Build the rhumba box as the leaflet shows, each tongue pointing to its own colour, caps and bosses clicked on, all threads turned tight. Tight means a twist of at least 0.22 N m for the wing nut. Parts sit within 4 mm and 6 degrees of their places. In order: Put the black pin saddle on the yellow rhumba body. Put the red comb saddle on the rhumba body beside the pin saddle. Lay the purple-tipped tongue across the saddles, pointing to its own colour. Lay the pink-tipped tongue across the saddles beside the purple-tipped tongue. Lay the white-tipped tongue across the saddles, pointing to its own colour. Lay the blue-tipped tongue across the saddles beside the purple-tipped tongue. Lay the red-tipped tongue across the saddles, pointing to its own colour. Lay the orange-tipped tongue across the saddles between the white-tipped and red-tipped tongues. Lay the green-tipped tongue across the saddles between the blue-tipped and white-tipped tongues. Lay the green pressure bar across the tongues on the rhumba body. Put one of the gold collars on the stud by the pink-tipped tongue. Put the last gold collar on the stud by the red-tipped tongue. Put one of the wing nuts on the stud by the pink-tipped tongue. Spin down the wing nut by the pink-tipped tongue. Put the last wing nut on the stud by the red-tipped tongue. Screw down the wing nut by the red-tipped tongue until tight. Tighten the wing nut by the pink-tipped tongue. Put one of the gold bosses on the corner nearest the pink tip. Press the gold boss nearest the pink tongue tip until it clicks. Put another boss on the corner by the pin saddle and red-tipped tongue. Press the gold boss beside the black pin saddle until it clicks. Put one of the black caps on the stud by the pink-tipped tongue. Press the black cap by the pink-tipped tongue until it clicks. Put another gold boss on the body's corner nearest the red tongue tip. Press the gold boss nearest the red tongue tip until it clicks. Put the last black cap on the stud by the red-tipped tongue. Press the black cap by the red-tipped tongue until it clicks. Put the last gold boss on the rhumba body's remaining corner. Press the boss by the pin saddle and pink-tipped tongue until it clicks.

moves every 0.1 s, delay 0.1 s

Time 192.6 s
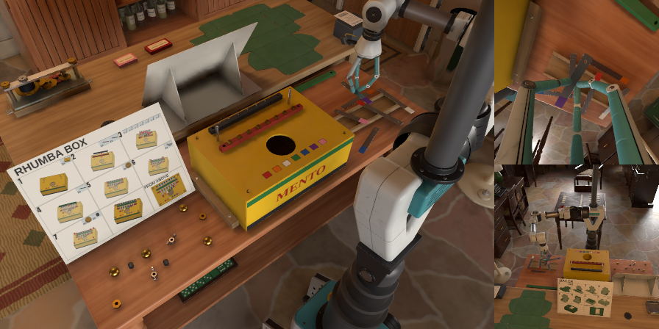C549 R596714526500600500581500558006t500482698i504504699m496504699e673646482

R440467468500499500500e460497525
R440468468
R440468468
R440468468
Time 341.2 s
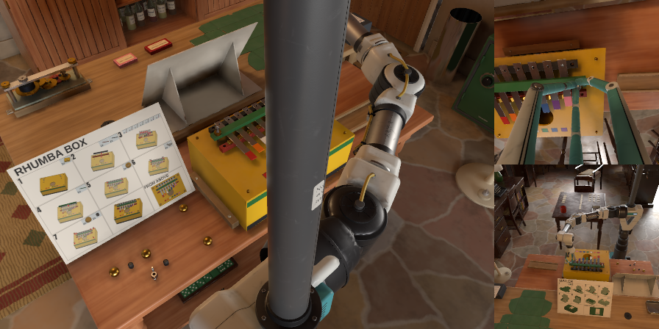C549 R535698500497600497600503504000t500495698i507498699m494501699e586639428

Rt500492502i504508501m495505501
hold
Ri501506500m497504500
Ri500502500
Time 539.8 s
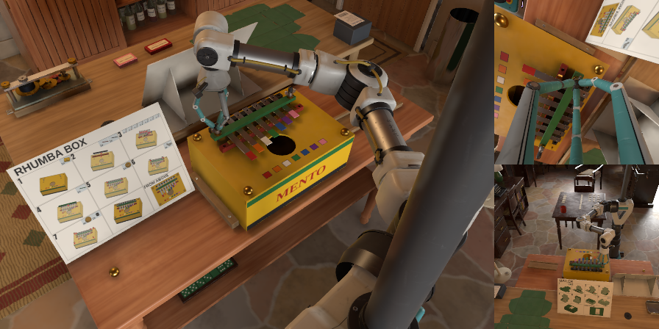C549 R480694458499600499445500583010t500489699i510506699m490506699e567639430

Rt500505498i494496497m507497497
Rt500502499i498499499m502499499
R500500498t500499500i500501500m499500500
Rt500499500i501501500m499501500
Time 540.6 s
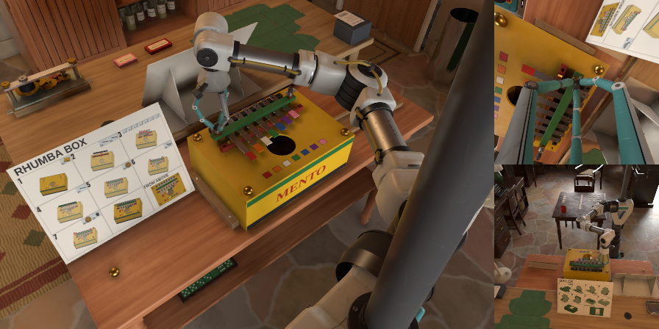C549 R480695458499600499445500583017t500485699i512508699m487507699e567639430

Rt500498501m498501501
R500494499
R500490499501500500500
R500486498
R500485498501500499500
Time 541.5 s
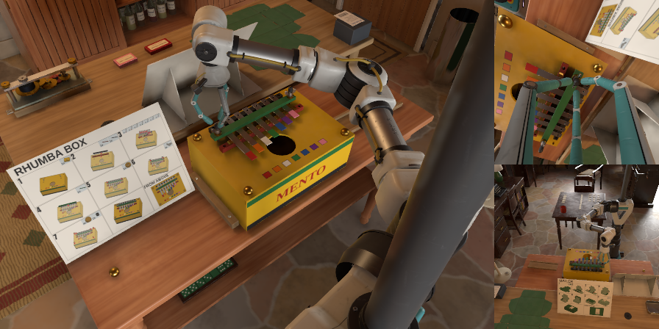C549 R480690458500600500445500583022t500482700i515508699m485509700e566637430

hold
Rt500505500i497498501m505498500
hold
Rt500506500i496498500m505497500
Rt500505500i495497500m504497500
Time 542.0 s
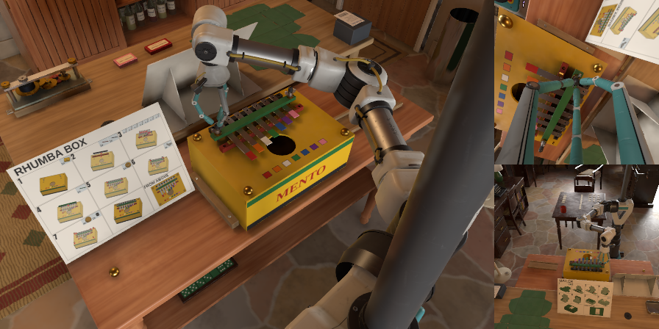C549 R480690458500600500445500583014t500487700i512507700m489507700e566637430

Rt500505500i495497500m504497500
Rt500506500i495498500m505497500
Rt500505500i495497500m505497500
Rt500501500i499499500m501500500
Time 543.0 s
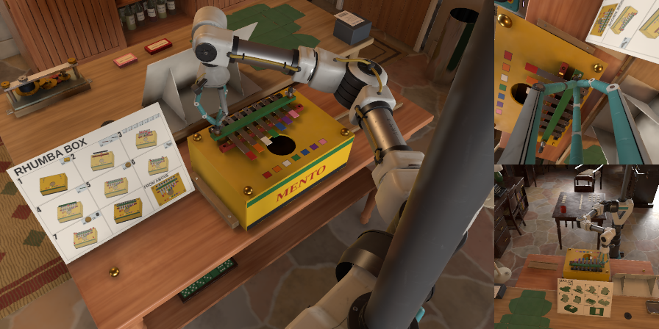C549 R480691458500600500445500583000t500495700i505503700m495503700e566638430

R500520499
R500525499
R500526499
hold
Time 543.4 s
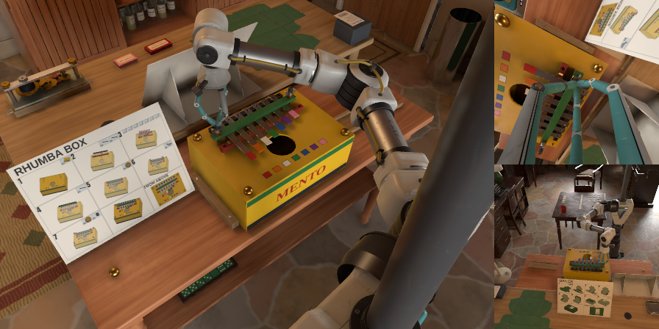C549 R480692458499600501445498583000t500496699i505504699m495504700e566639430

R500519500e503505500
R500508500e501499500
R500502500
R500501499
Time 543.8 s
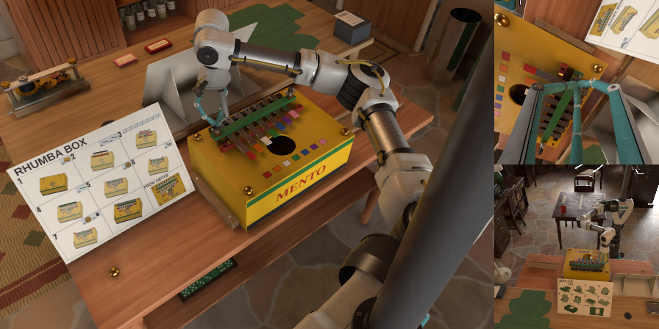C549 R480692458499600501445498583000t500496698i505504699m495505699e566638430

hold
hold
hold
R501499498
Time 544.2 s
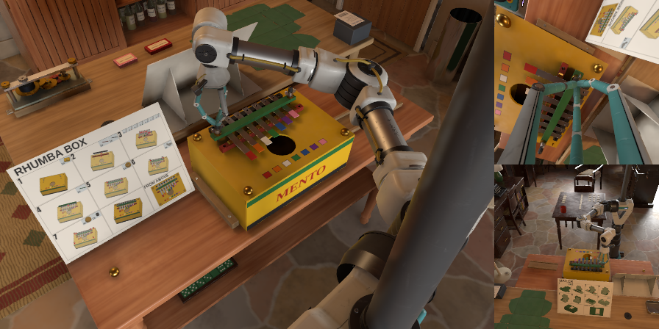C549 R480692458500600500445500583000t500496699i505504700m495504700e566638430

R500495498t500501499i497497498m504497498
R500489498t500489500i508504499m492503499
R500484498t500481500i515508500m485508500
R500482498t500483501i515509501m485509501
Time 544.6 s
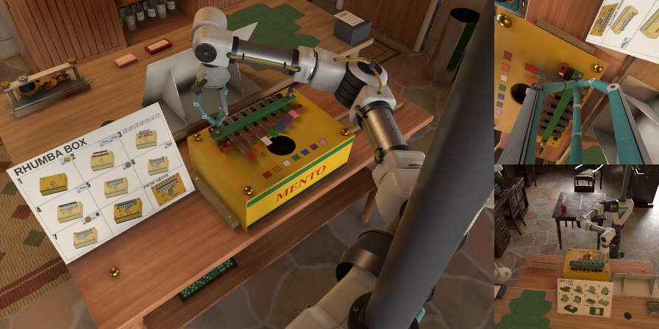C549 R480691458500600500445500583000t500494699i506503699m495503699e566637430

R500485498
R500490498m497502500
hold
R500496498
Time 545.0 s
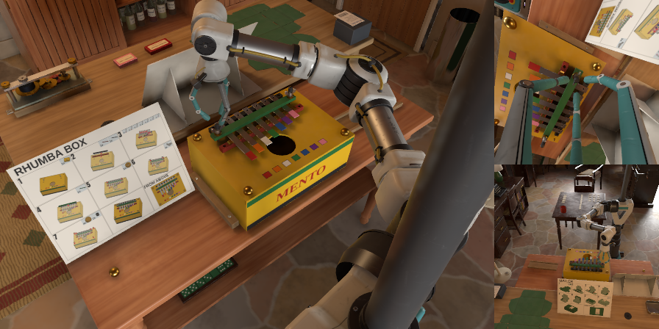C549 R480686458500600500445500583036t500476700i521512700m479512700e565635430

hold
hold
hold
hold
R501499498 B501501500
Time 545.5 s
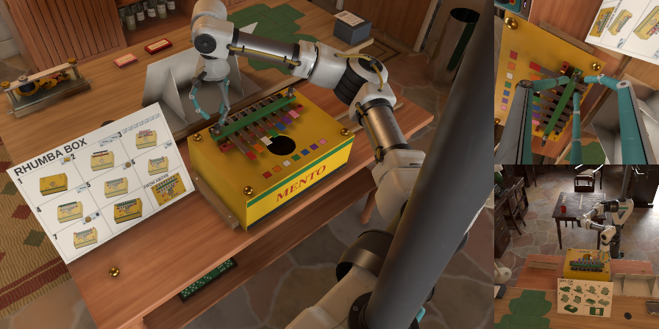C549 R480686458500600500445500583036t500476700i521512700m479512700e565635430

R503499497 B503502500
R505499496 B504503500
R507499495 B506503500
R510499494 B508504500
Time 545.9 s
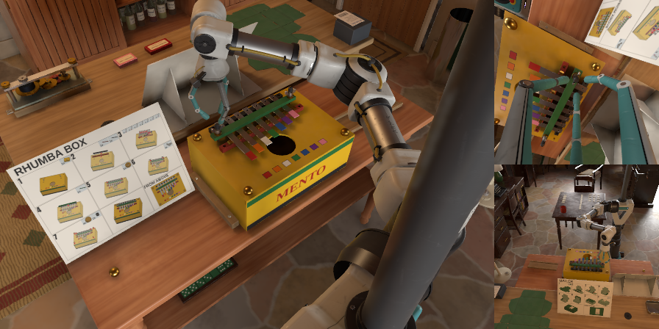C549 R480686458500600500445500583036t500476700i521512700m479512700e565635430

R513499494 B510505501
R515500494 B511506501
R516499492 B512506500
R518498492 B513506500
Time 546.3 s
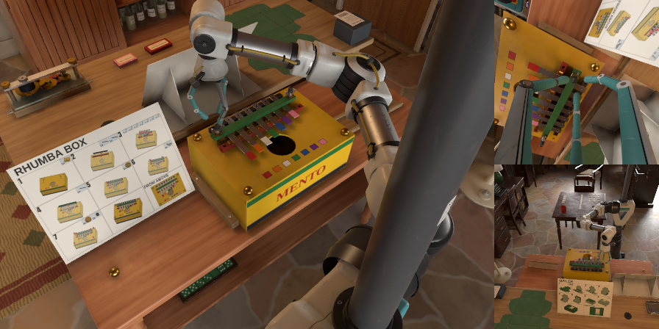C549 R479686458500600500445500583036t500476700i521512700m479512700e565635432

R520499491 B514507501
R521499491 B515507501
R521499490 B515508500
R521498490 B515507500
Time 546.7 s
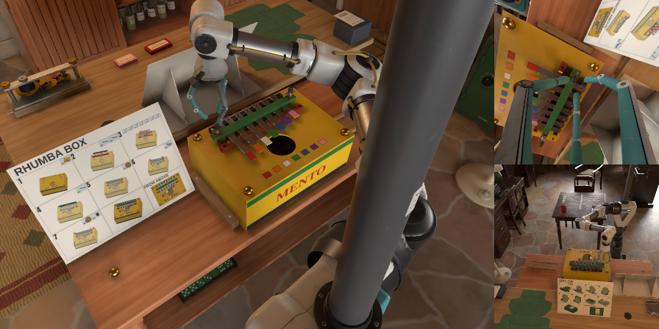C549 R479686458500600500444500583036t500476700i521512700m479512700e565636435

R521499491e522500499 B514507501
R520499491e524498498 B514507501
R520499492e522500498 B513507500
R518498491 B512507500
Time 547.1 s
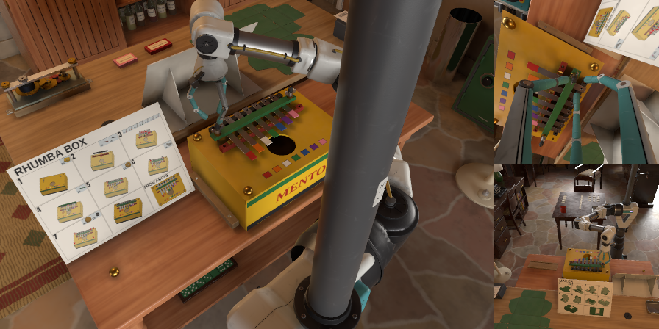C549 R479686458500600500444500583036t500476700i521512700m479512700e565636437

R517498492 B511506500
R515499493 B510505501
R513499494 B509504501
R511499495 B507503500
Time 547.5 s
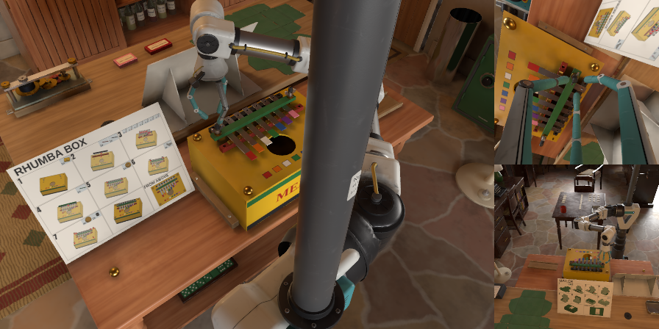C549 R479686458500600500444500583036t500476700i521512700m479512700e566636439

R509498495 B505502500
B503502500
hold
hold
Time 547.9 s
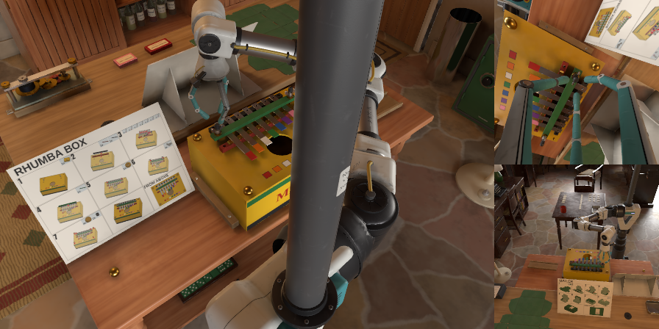C549 R480686458500600500444500583036t500476700i521512700m479512700e567637439

R500499498
hold
R500499498
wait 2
R497491495t500499500m499500500
R494487490
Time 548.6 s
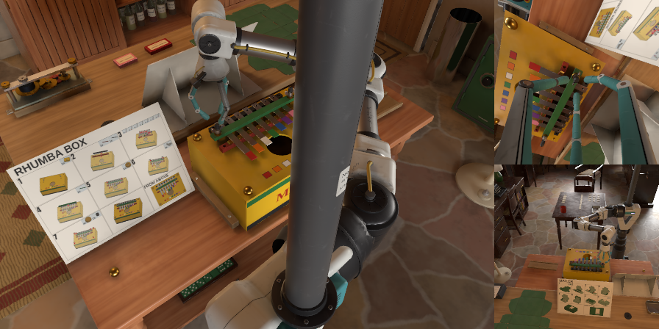C549 R480686458500600500444500583036t500476700i521512700m479512700e567637439

R484493479
R476506467
R467519456
R463527450
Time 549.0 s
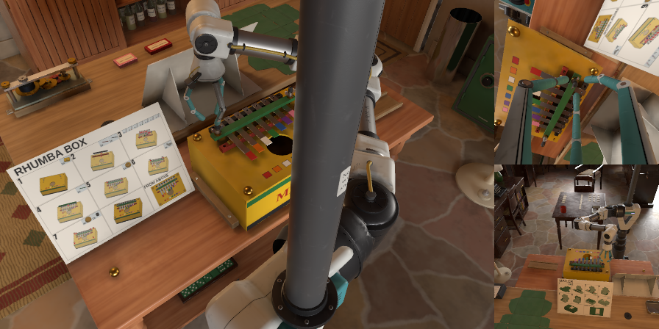C549 R477684454500600500444500583037t500475700i521512700m478512700e563636439

R461530447e470512503
R460531445e467511502
R460531446e464511501
R460531445
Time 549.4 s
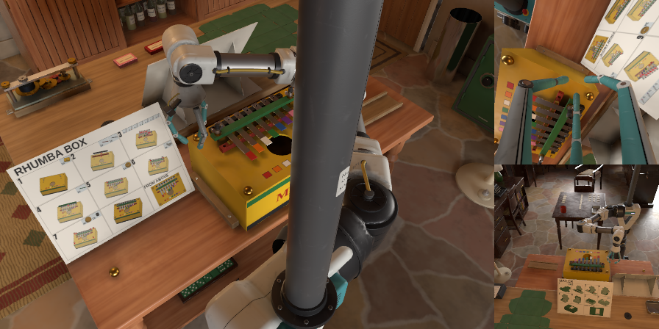C549 R465693438501600501444500583037t500475700i521512700m478512700e554639440

R460532445
R460531445
R460532445
R460531446
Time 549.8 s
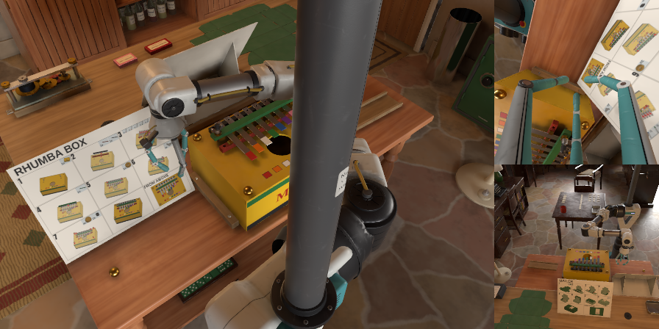C549 R454702423501600501444500583037t500475700i521512700m478512700e540643440

R460532446e453517489
R460531446e452517486
R460531445e450517483
R460532445e451519481
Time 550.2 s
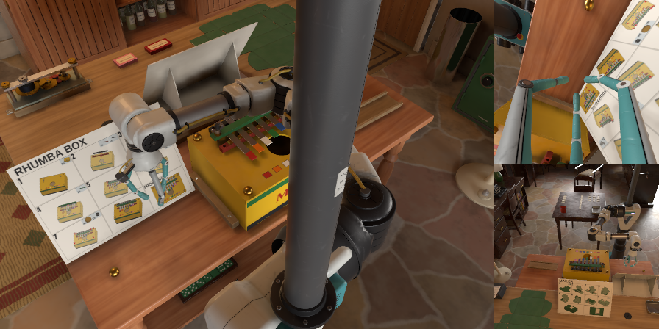C549 R439714404501600500444500583037t500475700i521512700m478512700e524648437

R460532445
R460532446
R460531446
R461530447
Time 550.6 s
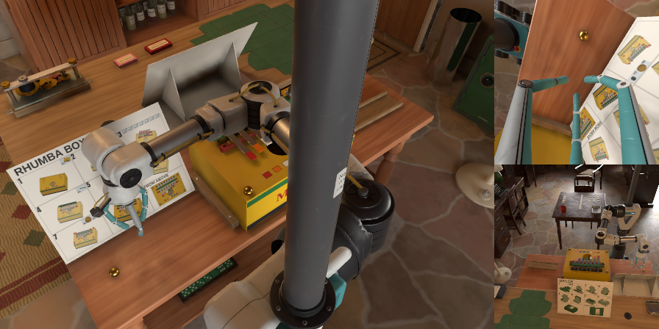C549 R427724388501600500444500583037t500475700i521512700m478512700e508654430

R466528452
R471526460
R480522472
R489518484e489508489
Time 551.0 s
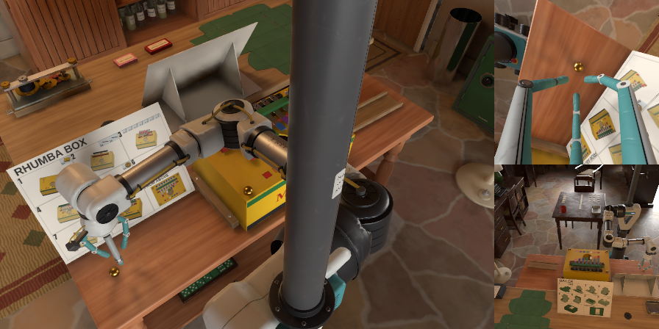C549 R416733373501600500444500583037t500475700i521512700m478512700e494660420

R496512493
R499506497
hold
hold
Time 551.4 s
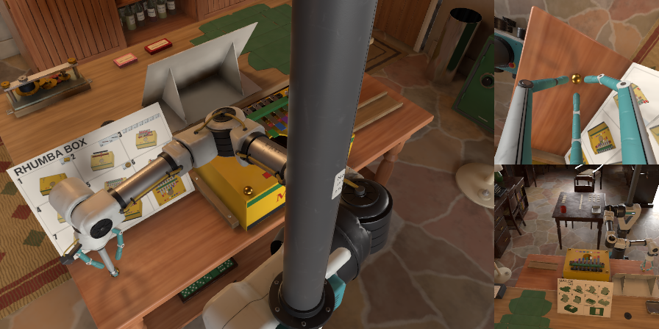C549 R413738369500600500444500583037t500475700i521512700m478512700e491662417

hold
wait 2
R500505498
R499512498
R499517497
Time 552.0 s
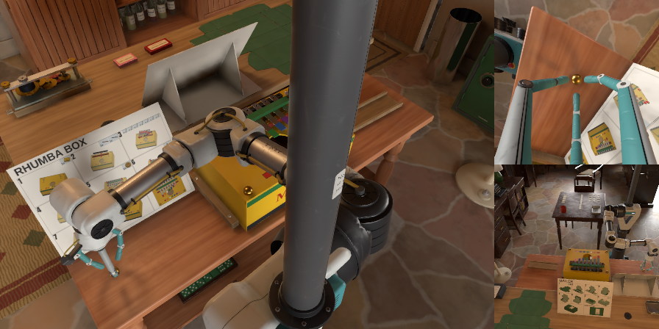C549 R413739369500600500444500583037t500475700i521512700m478512700e491663417

R499518498500500501500
R500516498
R500513499
R500508499500500500500
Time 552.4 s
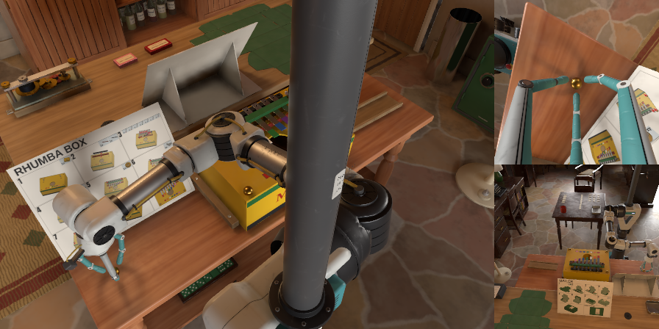C549 R413744368500600500444500583037t500475700i521512700m478512700e491666416

hold
Ri501500500
Rm500501500
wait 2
Rt500506500i496497500m504498500
hold
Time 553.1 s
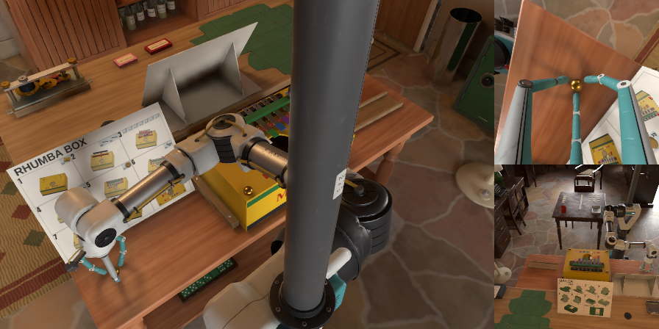C549 R413746368500600500444500583037t500475700i521512699m478512699e491667416

Rt500506500i496497500m504498500
Rt500506500i496498500m504498500
Ri496498500m504498500
Rt500506500i496498500m504498500
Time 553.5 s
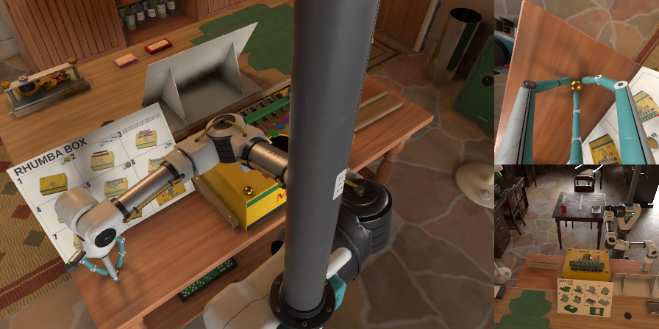C549 R413746368500600500444500583025t500481700i517509699m483510699e491667416

Rt500502499i499499499m501499499
Rt500507497i492496497m508495497
Rt500512496i486492495m514491495
Rt500514495i482490493m518490493
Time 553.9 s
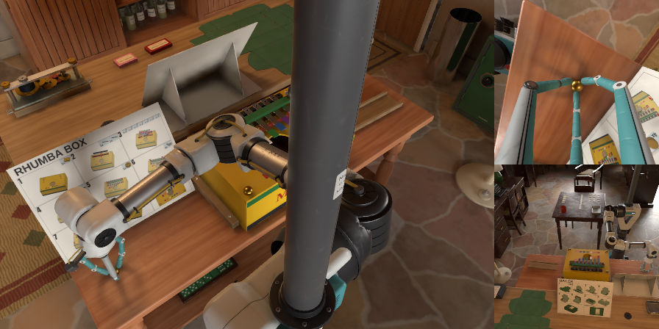C549 R413746368500600500444500583023t500483700i515509699m483510699e491667416

Ri484490494
Rm517490494
hold
hold
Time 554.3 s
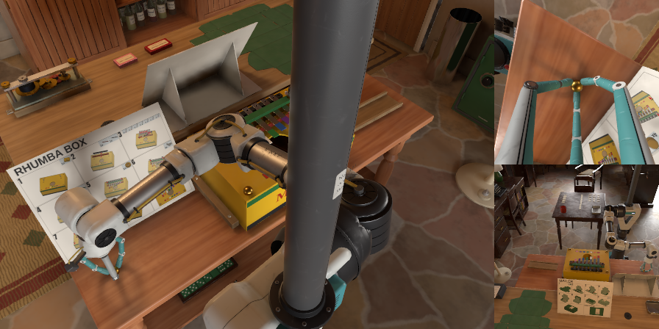C549 R413746368500600500444500583020t500485699i513508699m484510699e491667416

R500489499
R500477499
R500459499
R500446499e498471506
R501435500t500512496i483491493m517488493e498465507
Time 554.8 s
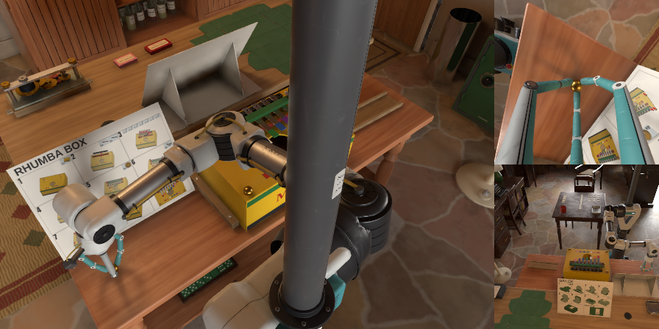C549 R413741369500600500444500583020t500485699i514508699m485510699e491665417

R503428502e500461508
R508427508e505461510
R514428514
R522434524
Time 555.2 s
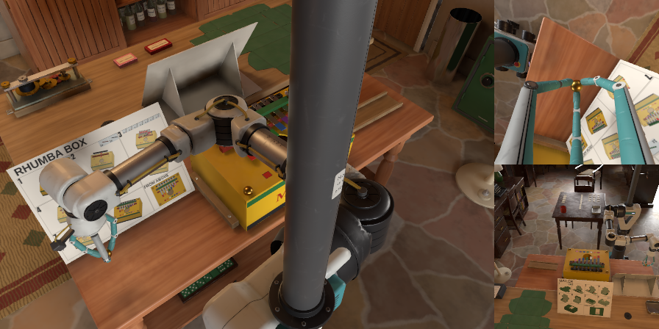C549 R413720369499600500444500583020t500485699i513508699m484509699e491653419

R530441532
R537452541e543467528
R542462547e551465529
R546473552e558473529
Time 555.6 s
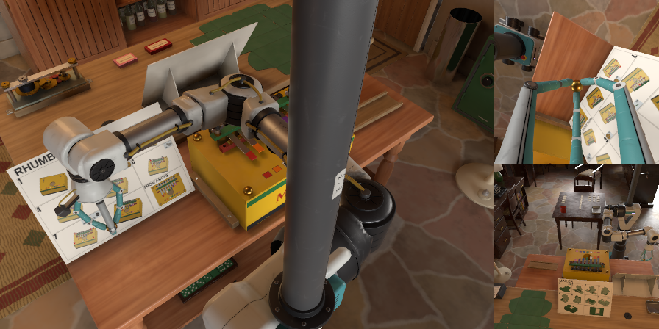C549 R421701379499600500444500583020t500485699i513508699m484509699e499643426

R548480554e562485527
R549486555e561494523
R549488556e563498520
R549489555e562498516
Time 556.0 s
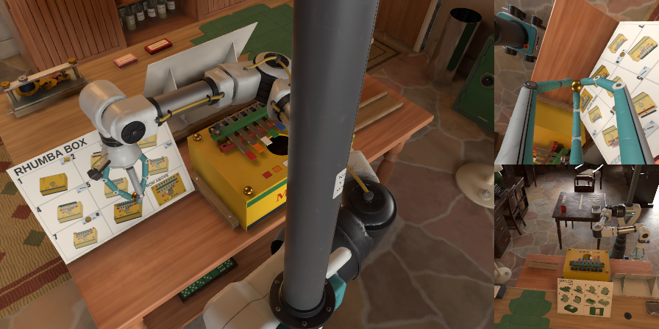C549 R434695393499600500444500583020t500485699i513508699m484509699e518636435

R549489555
R549489555
R549489556
R549489556
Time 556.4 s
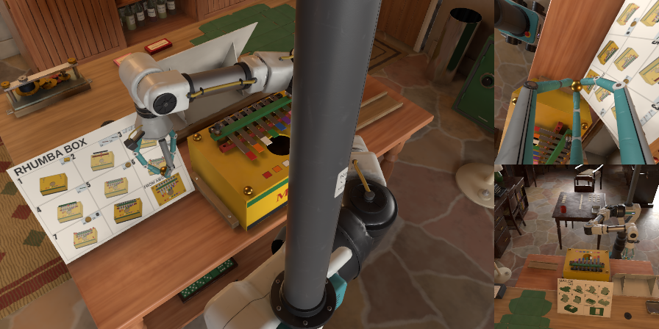C549 R451691414499600500444500583020t500485699i513508699m484509699e538636439

R549489556
R549489556
R550488556
R549489555e549498494
